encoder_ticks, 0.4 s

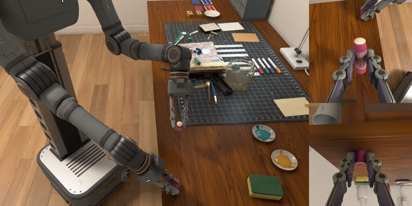R joints 42 -10 34 19 -46 -45, 701 -27 24, 47 40 -79, -64 77 0, 20. L joints 16 4 91 35 -78 -49, 600 123 125, 44 -51 -74, -76 -65 -2, 20. Torso joints 736. Camera 928 -362 755, -49 54 -68, 74 67 0
2523,1937,2438,2270,1527,1533,20,2227,2092,3085,2446,1163,1493,20,736

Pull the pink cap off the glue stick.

2522,1937,2438,2269,1527,1533,38,2226,2092,3087,2446,1163,1493,0,736
